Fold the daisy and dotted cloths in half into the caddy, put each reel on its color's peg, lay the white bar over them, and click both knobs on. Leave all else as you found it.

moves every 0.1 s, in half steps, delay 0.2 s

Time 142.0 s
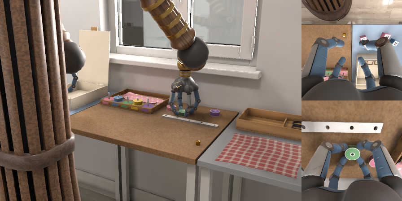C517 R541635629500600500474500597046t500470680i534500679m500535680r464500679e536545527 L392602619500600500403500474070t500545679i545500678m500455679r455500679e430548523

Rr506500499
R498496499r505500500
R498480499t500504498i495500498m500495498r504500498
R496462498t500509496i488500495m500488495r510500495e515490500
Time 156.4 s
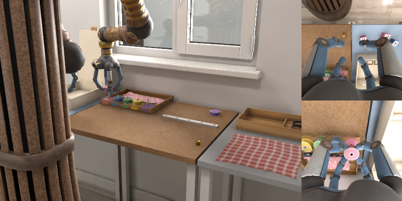C517 R442615673500600500474500597045t500468678i532500678m500532678r468500678e489527581 L392603619500600500403500474070t500545679i545500678m500455679r455500679e430548523

hold
hold
R503498497
R504498495
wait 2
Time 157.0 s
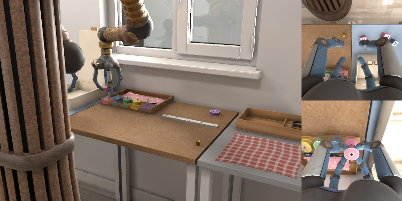C517 R443615673500600500474500597045t500468678i532500678m500532678r468500678e489527581 L392603619500600500403500474070t500545679i545500678m500455679r455500679e430548523

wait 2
R499500497t500512495i485499494r517501493
R499504497
R499506497
R501508498
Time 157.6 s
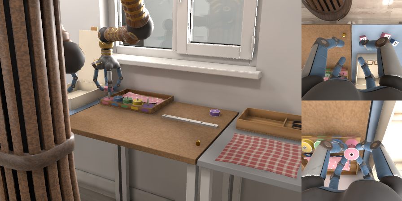C517 R443616673500600500474500597044t500468678i532499678m500532678r468500678e489527581 L392603619500600500403500474070t500545679i545500678m500455679r455500679e430548523

R501508498
R499508497
R499508497
R501510498
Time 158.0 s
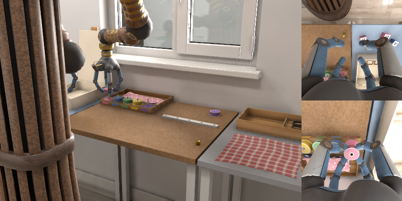C517 R443618673500600500474500597044t500468678i532499678m500532678r468500678e488527581 L392603619500600500403500474070t500545679i545500678m500455679r455500679e430548523

R501510498
R499508497
R500508496
R500508496
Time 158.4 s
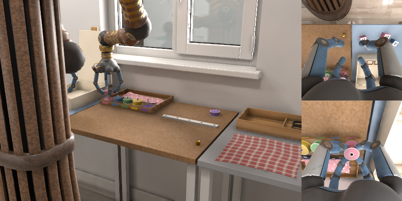C517 R443620673500600500474500597044t500468678i532499678m500532678r468500678e487527581 L392603619500600500403500474070t500545679i545500678m500455679r455500679e430548523

R499508497
R501508498
R501508498
R499508497i485500493r516499492
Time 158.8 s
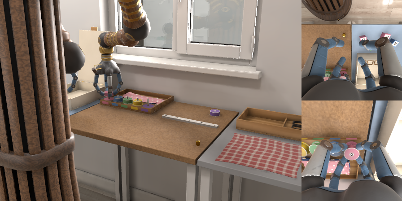C517 R443623673500600500474500597044t500468678i532499678m500532678r468500678e486528580 L392603619500600500403500474070t500545679i545500678m500455679r455500679e430548523

R500508496
R502510496
R501510498
R499508497
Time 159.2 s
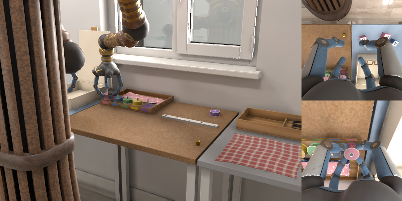C517 R443626673500600500474500597044t500468678i532500678m500532678r468500678e485528580 L392603619500600500403500474070t500545679i545500678m500455679r455500679e430548523

R499506497
R499504497
R501500498
hold
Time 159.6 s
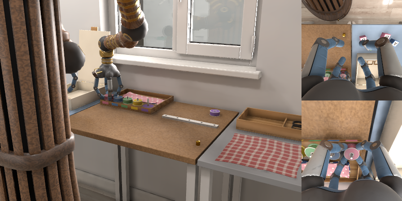C517 R443627673500600500474500597044t500468678i532500678m500532678r468500678e483528581 L392603619500600500403500474070t500545679i545500678m500455679r455500679e430548523

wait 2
R500496496t500506497i492500497m500492497r508500497
Rt500499500i499500500m500499500r501500500
R499496497i501500500m500501500r499500500
Rt500499500i502500500m500502500r499500500
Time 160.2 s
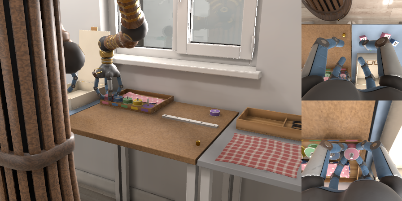C517 R443627673500600500474500597046t500467678i532500678m500532679r467500679e484528580 L392603619500600500403500474070t500545679i545500678m500455679r455500679e430548523

Rt500498499i502500499m500502499r498500499
Rt500497500i503500500m500502500r498500500
Rt500491500i508500500m500509500r491500500
Rt500488501i512500501m500513501r488500501
R501496498r489500500
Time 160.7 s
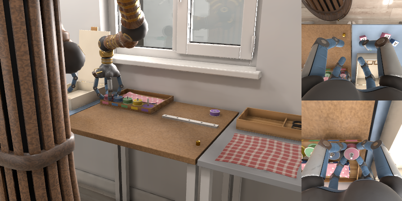C517 R443627673500600500474500597055t500462678i537499678m500536678r463500678e484528580 L392603619500600500403500474070t500545679i545500678m500455679r455500679e430548523

R501482498t500495500i507500500m500507500
R502464496
R517444492r499500500e540494498
R537434486
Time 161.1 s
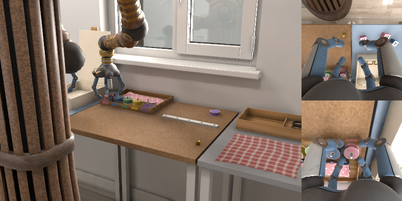C517 R443623673500600500474500597075t500453679i547499679m500547679r453500679e486528580 L392603619500600500403500474070t500545679i545500678m500455679r455500679e430548523

R564450478500500500500
R585478470501500498500
R598494467503500499500
R600498466e569520452
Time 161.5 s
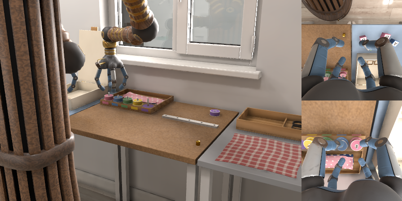C517 R452613669501600501474499597076t500453679i547499679m500548679r453500679e500531574 L392603619500600500403500474070t500545679i545500678m500455679r455500679e430548523

R600500466501500498500e564514454
R598498467e558514453
R596500466501500498500e553514454
R597498469502500496500e552512453
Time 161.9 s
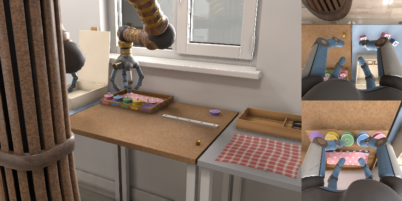C517 R477613661501600503474497596076t500453679i547499679m500548679r453500679e515536562 L392603619500600500403500474070t500545679i545500678m500455679r455500679e430548523

R598498467502500496500e547510453
R598500467e544506454
R597498469501500498500e542504455
R595498468503502499500e540504454
